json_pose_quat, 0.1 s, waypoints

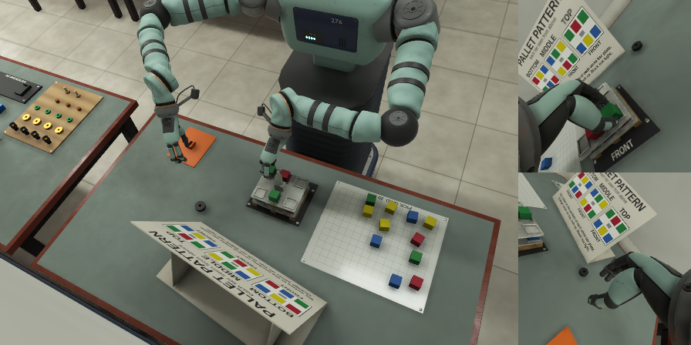R 560 -250 149, -5 14 -99, 94 33 0, 38, tips 12 13 105, 18 64 105, 3 64 105. L 481 -25 75, 0 -1 -100, -100 0 0, 22, tips 14 -23 104, 17 -58 106, 3 -57 106. Base. Camera 1024 313 1008, -46 -32 -83, -43 89 -11
{"right": {"position": [0.560, -0.250, 0.149], "rotation": [0.060, -0.577, -0.814, -0.043], "gripper": 0.038, "thumb": [0.012, 0.013, 0.105], "index": [0.018, 0.064, 0.105], "middle": [0.003, 0.064, 0.105]}, "left": {"position": [0.481, -0.025, 0.075], "rotation": [0.002, 0.706, -0.709, 0.002], "gripper": 0.022, "thumb": [0.014, -0.023, 0.104], "index": [0.017, -0.058, 0.106], "middle": [0.003, -0.057, 0.106]}, "base": [0.000, 0.000, 0.000]}

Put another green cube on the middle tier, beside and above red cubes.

{"right": {"position": [0.560, -0.249, 0.149], "rotation": [0.061, -0.577, -0.813, -0.047], "gripper": 0.039, "thumb": [0.013, 0.013, 0.105], "index": [0.019, 0.064, 0.105]}, "left": {"position": [0.480, -0.024, 0.079], "rotation": [0.003, 0.706, -0.708, 0.002], "gripper": 0.027, "thumb": [0.014, -0.020, 0.104], "index": [0.017, -0.061, 0.106], "middle": [0.003, -0.060, 0.106]}, "base": [0.000, 0.001, -0.001]}
